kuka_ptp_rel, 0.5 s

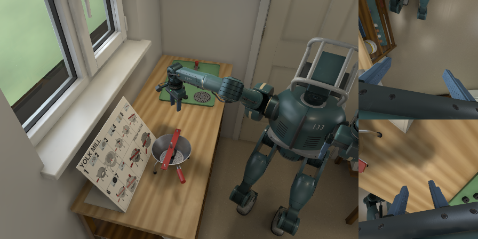R joints 130 4 92 104 52 77 -82, 236 -563 168, 0 0 -100, -36 -93 0, 44. L joints 160 22 -129 75 -30 106 -141, 386 157 401, 0 0 -100, 0 100 0, 110. Torso joints 259. Base. Camera 1069 30 1054, -60 -41 -69, -57 82 0

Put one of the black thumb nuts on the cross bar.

R: PTP_REL {A1 2.67, A2 19.23, A3 -9.68, A4 -5.63, A5 0.96, A6 -1.81, A7 6.22}
L: PTP_REL {A1 0.00, A2 0.09, A3 -0.03, A4 0.29, A5 -0.03, A6 -0.21, A7 0.08}
SET_torso({t1 1.2})
